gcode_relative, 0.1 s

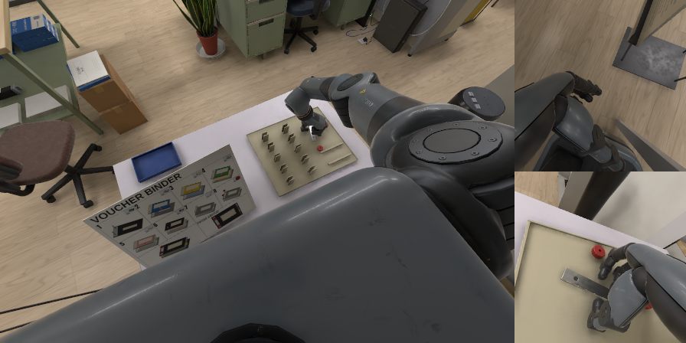R 492 -482 728, -1 1 -100, -52 -85 0, 17, tips 17 23 107, 26 69 108, 6 44 75, -13 40 67. L -87 326 582, 69 -11 -72, 56 -54 62, 96, tips 17 13 122, 29 -106 123, 6 -107 125, -18 -107 121. Base. Head -25 66. Camera 103 -25 1500, 37 -17 -91, -42 -91 0

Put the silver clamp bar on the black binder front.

T1 G91 G1 X0.0 Y0.0 Z0.0 A0.0 B0.0 C0.0 S10.0
